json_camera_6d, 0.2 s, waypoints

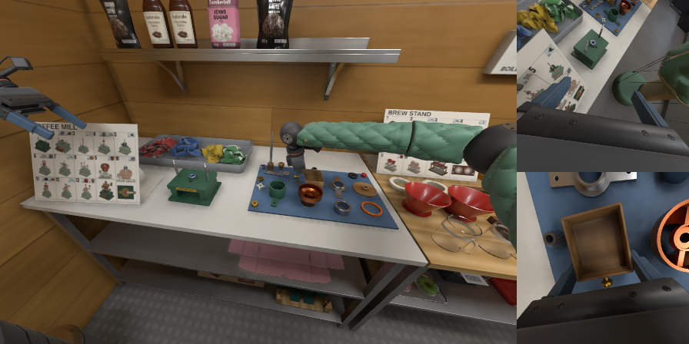R 193 22 748, 33 80 50, -13 57 -81, 88. L -525 -119 468, 69 57 45, 21 43 -88, 110. Camera 486, 0 -82 -58
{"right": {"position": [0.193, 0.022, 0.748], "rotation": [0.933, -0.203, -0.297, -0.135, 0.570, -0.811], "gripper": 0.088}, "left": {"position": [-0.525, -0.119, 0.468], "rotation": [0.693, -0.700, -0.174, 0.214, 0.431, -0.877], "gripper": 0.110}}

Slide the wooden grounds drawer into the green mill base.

{"right": {"position": [0.186, -0.002, 0.727], "rotation": [0.936, -0.216, -0.280, -0.111, 0.570, -0.814], "gripper": 0.077}, "left": {"position": [-0.525, -0.119, 0.468], "rotation": [0.693, -0.700, -0.175, 0.214, 0.431, -0.877], "gripper": 0.110}}
